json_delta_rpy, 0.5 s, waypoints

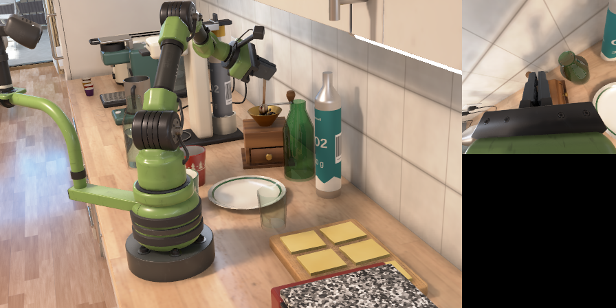R 470 -14 274, 64 -60 -49, -77 -47 -44, 3. Camera -893 -658 653, 81 46 -37, 47 -88 -7

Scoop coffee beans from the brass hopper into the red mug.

{"arm": {"position": {"x": 16.0, "y": 1.5, "z": -29.4}, "rotation": {"roll": -1.5, "pitch": -1.4, "yaw": 4.7}, "grip": 0.00}}
